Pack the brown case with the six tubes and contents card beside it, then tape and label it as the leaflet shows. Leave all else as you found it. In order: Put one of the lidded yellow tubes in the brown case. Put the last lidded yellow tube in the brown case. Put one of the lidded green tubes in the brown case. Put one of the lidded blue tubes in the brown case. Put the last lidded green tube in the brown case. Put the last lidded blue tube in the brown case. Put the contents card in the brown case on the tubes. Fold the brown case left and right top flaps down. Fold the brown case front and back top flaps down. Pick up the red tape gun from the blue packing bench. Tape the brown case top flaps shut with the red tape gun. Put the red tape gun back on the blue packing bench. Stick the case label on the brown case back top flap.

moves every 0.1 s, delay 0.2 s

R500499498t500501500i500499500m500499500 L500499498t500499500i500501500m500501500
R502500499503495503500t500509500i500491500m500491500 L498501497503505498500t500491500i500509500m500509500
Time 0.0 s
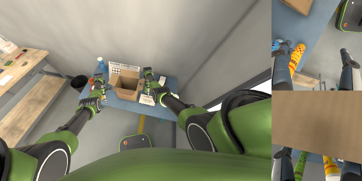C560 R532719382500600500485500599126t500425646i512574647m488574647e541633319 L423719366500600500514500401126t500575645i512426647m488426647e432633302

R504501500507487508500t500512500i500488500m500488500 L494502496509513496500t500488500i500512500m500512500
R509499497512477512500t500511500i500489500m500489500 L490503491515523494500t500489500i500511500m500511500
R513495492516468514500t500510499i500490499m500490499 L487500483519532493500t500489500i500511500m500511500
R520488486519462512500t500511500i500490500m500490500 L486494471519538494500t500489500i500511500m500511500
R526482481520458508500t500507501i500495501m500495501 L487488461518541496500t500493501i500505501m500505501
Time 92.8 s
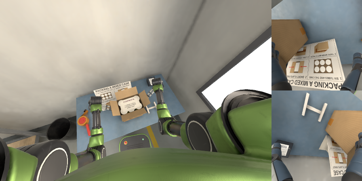C559 R546715371480598494429481432126t500400629i512602628m488602629e550657276 L420715330519598507402518512126t500602628i512397628m488399630e441660238

R461484485 L539484513m500497497
R459495484m500504497 L541495513m500495495
R459504485m500505496 L541504514m500493494
R462516486m500505495 L538516512m500493495
R467524487m500504496 L533524511500500499500m500493495
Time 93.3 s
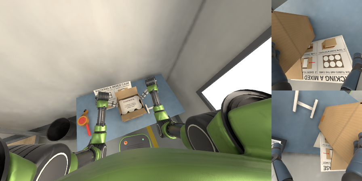C559 R531709366481598494429482432126t500400629i512602628m488600631e547658273 L436709335519598507402518512126t500602628i512397628m488401631e441660242

R475530489 L525529508m500496496
R483530492m500504496 L518530505
R490524495 L511524502m500501500
R494517497m500504496 L506517501m500500499
Rm500505496 L503509500i500501501m500499497
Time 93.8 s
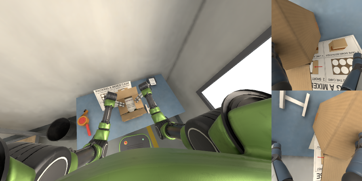C559 R519719362480598493429481432126t500400629i512603628m488601629e545658271 L447719339520598507403519512126t500602628i512397628m488396627e442659246

Lm500498496
Lm500497494
Ri500499501m500499501 Lm500497493
Rm500497503 Li500502502m500497493
Ri500498501 Lm500497492
Rt500509507i500489507m500488508 L499493499t500491506i500511507m500509503
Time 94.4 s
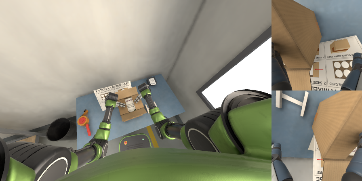C559 R518722362480598493429480432126t500400629i512603628m488605626e545658272 L448722339520598507403519513126t500602628i512396628m488397629e443659247

Rt500513509i500486509m500485509 L498479498t500487509i500515510m500514508
R501493499i500487508 L496463498t500487509i500514509
R502479500t500508505i500487508m500490506 L495449497t500489508i500513508m500511507
R502463500t500506504i500488508m500489507 L502446491501503502500t500488508i500510507m500511508
R502448500i500489507m500488508 L516452481504507503500t500495503i500512507m500512508
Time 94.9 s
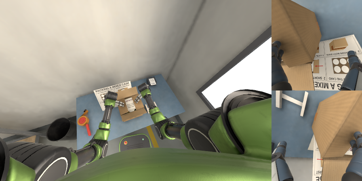C559 R518721362480598493429480432126t500411637i512594634m488591635e545658272 L448715339520598507403519512126t500589636i512409636m488409635e443659247

R494444497501501499500t500504503i500489507m500493505 L530464468506511504500t500495503i500505503m500505503
R480449493503503498500t500504503i500496503m500496503 L538477457508514504500t500497502i500505503m500505503
R463462486506504497500t500505503i500496503m500497502 L540484451510517505500t500499501i500499500m500502501
R450476481509506497500t500503501i500499500 L539487448511519504500t500492503i500506502m500508503
R442485477511507498500t500508503i500494502m500493503 L538488447512520503500t500498501i500501500m500501500
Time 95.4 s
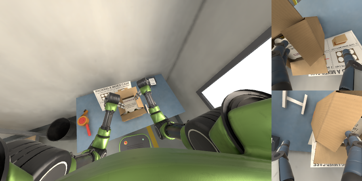C559 R514701360481598496428483433126t500418642i512581643m488581643e544658271 L456698328516598512404513526126t500580643i512420643m488420643e441660237

R439490474513507499500t500501501i500498501m500499501 L538489446512520502500t500492503i500505502m500505502
R444491474513506500500i500500501 L538492446513521500500t500503499i500500501m500498500
R454491476512505501500m500502499 L538496447513522499500i500500501
R468493482509504501500 L538500447513523497500i500499500
R480495488 L538505447513524496500
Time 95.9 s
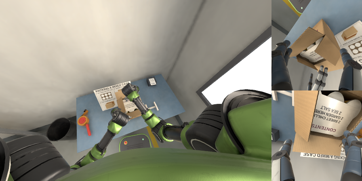C559 R491695353485598515421497439126t500422644i512578644m488578645e540658269 L472694306517595525416501554126t500576645i512423644m488424645e426656218

R490498494503501501500 L537509446513526494500
L534511445512527492500
L528511448510527491500
R501499499 L521509454508524491500
R501499499 L514507465506519492500
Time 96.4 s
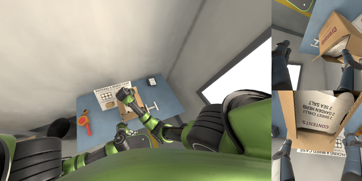C559 R484694349485596522419501441126t500421644i512578645m488578644e538658267 L487696284534588534440493579126t500579643i512422644m488422645e399648222

L509504477503513494500
L506502487
hold
hold
L501500498
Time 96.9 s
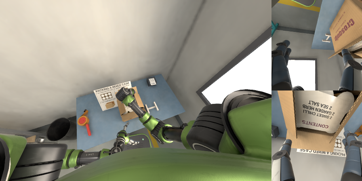C559 R484694349484596522419500441126t500421644i512578645m488578644e538658267 L492698272549582530458492590126t500579643i512422644m488422645e387643238

hold
hold
R501507499499500499500 L501508501501500500500
R502516499497501499500 L501517503501501501500
R503524499496501498500 L499526509502501501500
R503528500496500498500 L496528515502500501500
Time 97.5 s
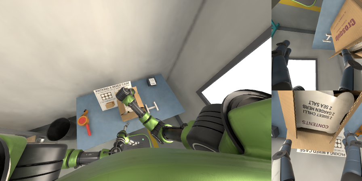C559 R484694349485596522419500441126t500421644i512578645m488578644e538658267 L492699272550582530458492590126t500579643i512422644m488422645e387642238

R502529500496500497500 L493521522501500501500
R501529500496500497500 L492510526499500500500
R500529499496500497500i500499500 L491494527496500499500
R500528499496500497500 L491481527493500497500
R501524499 L491473527492500497500
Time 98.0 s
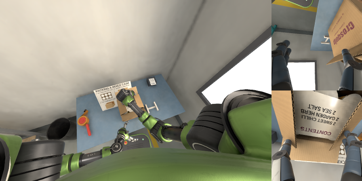C559 R484705349488598516419500441126t500421643i512579644m488578644e537658269 L490708279549582531459491591126t500579643i512422644m488422645e389643226

R502518499498500498500i500498500 L490471529491500496500
R502511499t500501499i500499500 L489475533493500497500
L488481537494500497500t500502499
R502504499i500499501 L487491539t500503499
Rt500499499i500502499 L487499538t500504498
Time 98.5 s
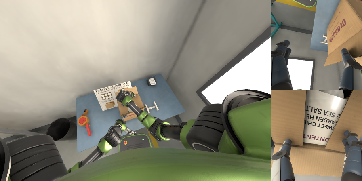C559 R484714350491599512419500441126t500421643i512578644m488578644e535657271 L486699291552583520459504591126t500577644i512422644m488422645e406644202

Rt500507504i500494503m500495502 L489504530500500500500t500505498
R501500499t500510505i500492504m500492503 L492505522t500506497
R501488501502500501500t500507504i500493503m500495502 L495506513t500507497
R499473504504500503500t500503501i500495502m500499500 L497506508
R497458509506499505500t500499500i500498501m500502499 L498508506t500507496
